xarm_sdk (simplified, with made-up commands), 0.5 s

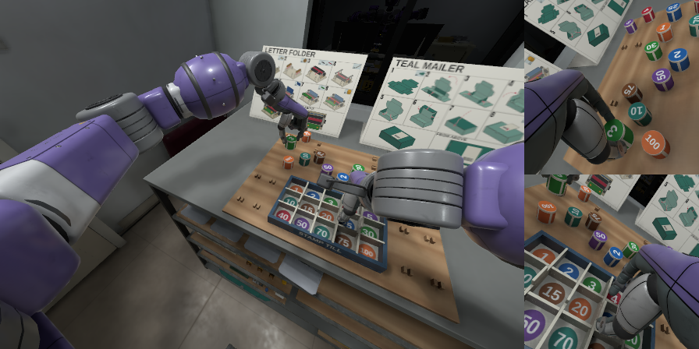R 462 -27 69, 2 5 -100, 100 -1 2, 21, tips 15 23 124, 15 73 125, 7 45 64, -10 42 57. L 637 163 97, 1 0 -100, -70 72 -1, 16, tips 15 -25 124, 15 -68 125, 6 -44 66, -10 -41 58. Base. Camera 178 37 399, 64 32 -70, 45 -89 0
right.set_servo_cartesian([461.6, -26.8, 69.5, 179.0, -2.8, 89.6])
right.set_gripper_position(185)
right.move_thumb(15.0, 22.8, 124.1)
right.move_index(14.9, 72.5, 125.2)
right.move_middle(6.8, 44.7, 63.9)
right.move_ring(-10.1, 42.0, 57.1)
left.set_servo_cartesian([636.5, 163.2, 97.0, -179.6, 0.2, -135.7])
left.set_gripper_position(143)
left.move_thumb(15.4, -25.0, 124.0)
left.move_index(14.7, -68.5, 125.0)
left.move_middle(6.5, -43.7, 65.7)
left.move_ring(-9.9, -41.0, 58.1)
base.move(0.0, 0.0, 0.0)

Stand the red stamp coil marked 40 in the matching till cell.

right.set_servo_cartesian([503.8, -90.8, 79.1, 179.5, -1.7, 103.4])
right.set_gripper_position(256)
right.move_thumb(15.0, 16.8, 124.1)
right.move_index(14.9, 76.8, 125.2)
right.move_middle(5.8, 43.8, 73.7)
right.move_ring(-10.1, 40.0, 64.8)
left.set_servo_cartesian([571.0, 77.1, 98.0, -179.7, 0.0, -135.8])
left.set_gripper_position(15)
left.move_thumb(16.2, -35.5, 121.8)
left.move_index(16.7, -57.4, 122.3)
left.move_middle(6.5, -44.7, 62.6)
left.move_ring(-9.8, -41.6, 57.0)
base.move(0.0, -0.2, 0.0)
